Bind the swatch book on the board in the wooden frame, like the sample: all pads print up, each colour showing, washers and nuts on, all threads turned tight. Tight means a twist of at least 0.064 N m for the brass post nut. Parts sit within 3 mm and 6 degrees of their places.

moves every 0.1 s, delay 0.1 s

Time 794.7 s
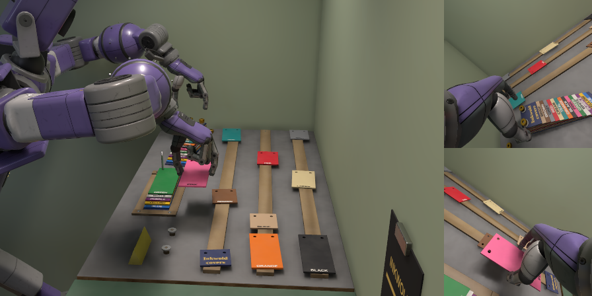C520 R483614520502600500600498493034t515514624i515581625m506544567r490541558e462557447 L475610631500600500400500506048t515497625i515410626m506457574r490460566e382577658

R472499547e519488559
R473500545m500501498r500501499
R474499543
R478504537501500501500e501487550
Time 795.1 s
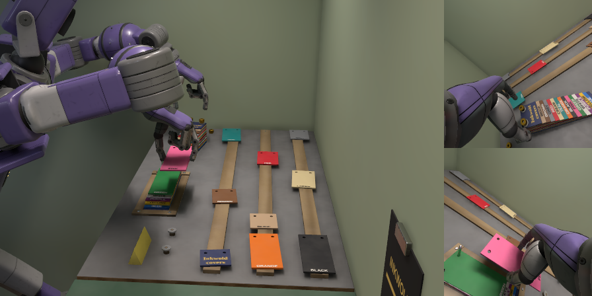C520 R472614539502600499600498493034t515513625i515581625m506544564r490542556e470552471 L475611631500600500400500506048t515497625i515410626m506457574r490460566e382577658

R483509529e497486540
R491510516e498496524
R496510506
R500507500
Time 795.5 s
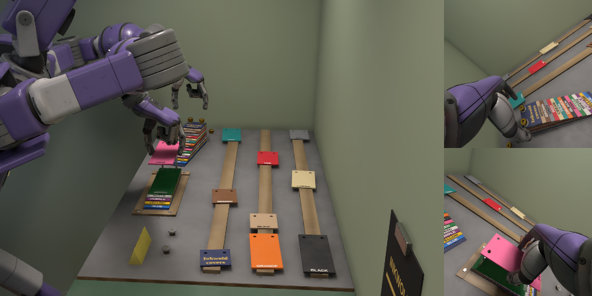C520 R464616552502600500600498492035t515513625i515581625m506545563r490543556e470549489 L475610631500600500400500506048t515497625i515410626m506457574r490460566e382577658

hold
hold
hold
hold
R499503499
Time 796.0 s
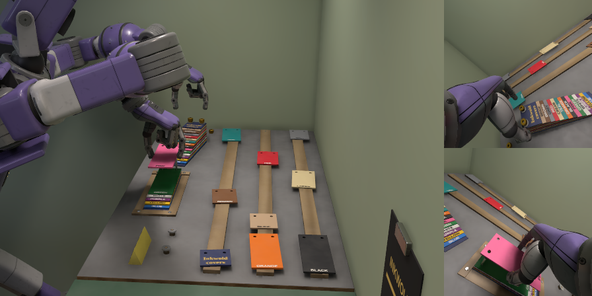C520 R464618552501600500600499493035t515513625i515581625m506545563r490543556e471550489 L475610631500600500400500506048t515497625i515410626m506457574r490460566e382577658

R498506499
R498507499
R499506500
R500507500
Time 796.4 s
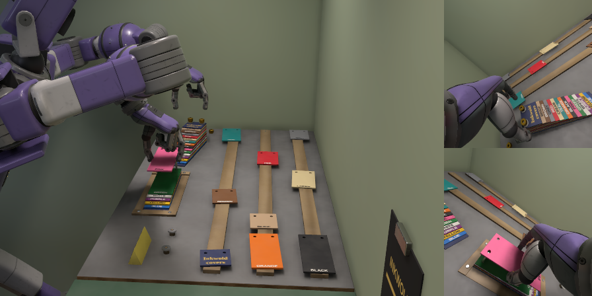C520 R464620551501600500600499493035t515513625i515581625m506545563r490543556e471551489 L475610631500600500400500506048t515497625i515410626m506457574r490460566e382577658

R500508500
hold
hold
R500500500
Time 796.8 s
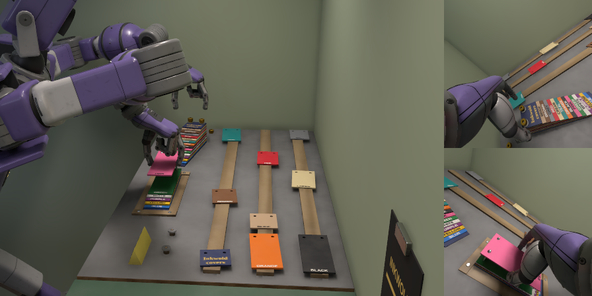C520 R464623551501600500600499493035t515513625i515581625m506545563r490543556e472553490 L475610631500600500400500506048t515497625i515410626m506457574r490460566e382577658

hold
hold
R500506500
R500513500
R500518500499500500500
